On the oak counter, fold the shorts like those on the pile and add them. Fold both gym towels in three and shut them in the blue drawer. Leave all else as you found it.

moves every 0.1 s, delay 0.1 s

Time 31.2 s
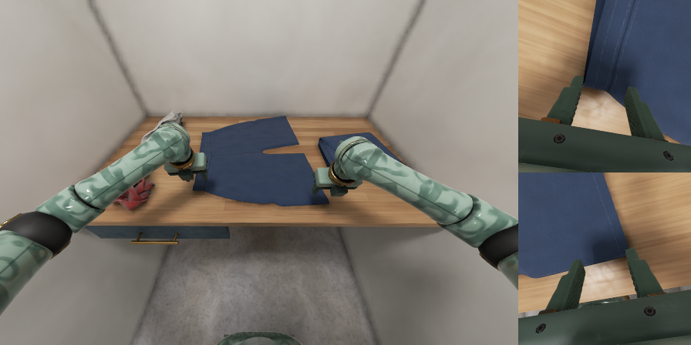C545 R555615342501594533600499500050e610576281 L448615358496594533599500512050e403577287 E500546

R498517505 L501518506
R499506501
L500500499
hold
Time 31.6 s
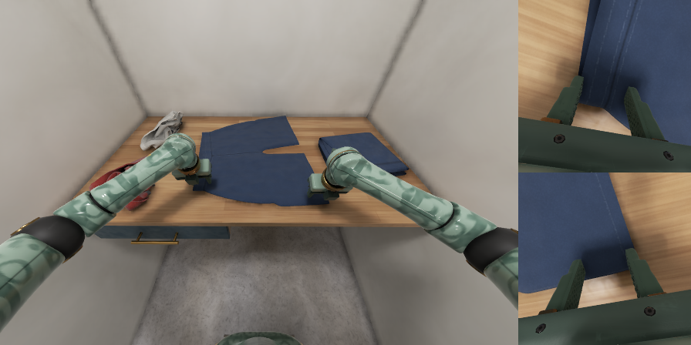C545 R554621344501594533600499500050e609578280 L448621361496594534599500511050e405579286 E500546

hold
hold
R500502500501500501500 L500502499
R500507500 L499508499
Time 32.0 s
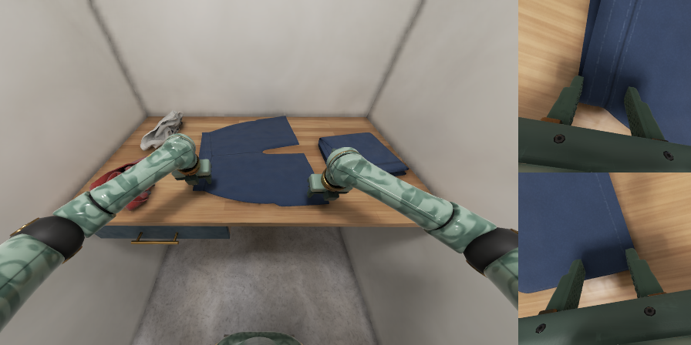C545 R554621344501594534600499500050e609578280 L448621361496594534599500511050e405579286 E500546

R501509500 L499510500
R500507500 L500507500
R500504500 L500503500
R500502500 L500502499
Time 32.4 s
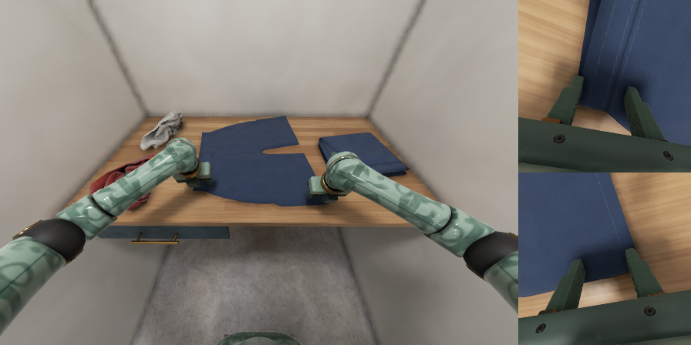C545 R554625344500594534600500500050e609580279 L448625361496594534599500511050e405581285 E500546

R500502499 L500503499
R500503499 L500503500
R500503500 L500503500
R500503500
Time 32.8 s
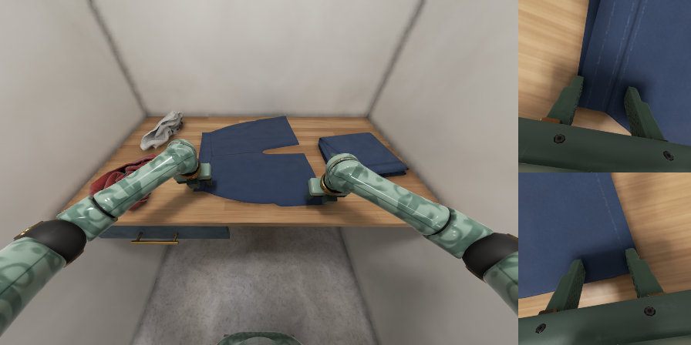C545 R554626344500594534600500500050e609581279 L448626361496594534599500511050e405581285 E500546

R500503500
R500503500 L500503500
hold
hold
